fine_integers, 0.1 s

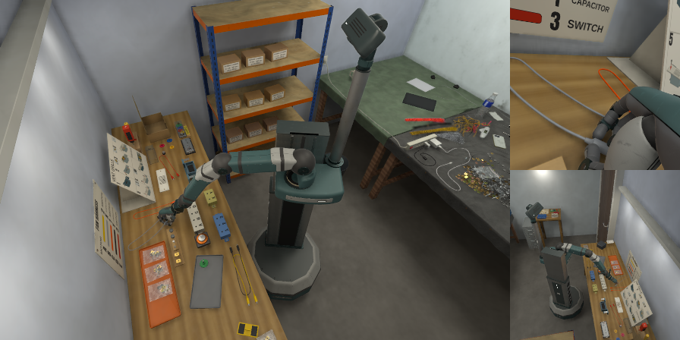R 150 -702 -1, 36 -14 -92, -38 -93 0, 1, tips 18 36 106, 18 60 107, 7 44 67. Base. Camera 866 -132 1311, -66 -6 -75, -9 100 0
15031,-70156,-64,29547,-5803,5887,85,1776,3618,10558,1820,6027,10670,655,4379,6734,0,0,0

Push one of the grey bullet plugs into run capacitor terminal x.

15563,-70682,92,30273,-4379,4701,56,1776,3702,10485,1801,5981,10666,655,4377,6786,-10,0,0
